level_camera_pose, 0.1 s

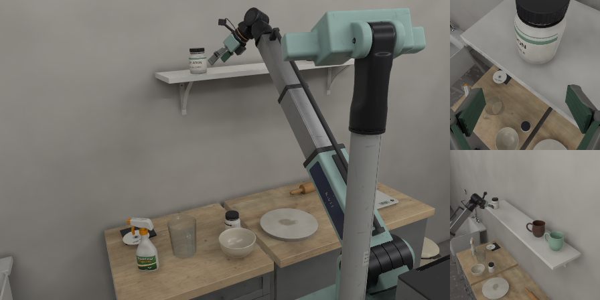R -40 120 1429, -69 64 34, 44 0 90, 96. Camera 890, -2 33 94, 100 5 0
R490530607431564534544500590096

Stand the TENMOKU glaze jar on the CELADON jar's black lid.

R499535595429563531540500592096
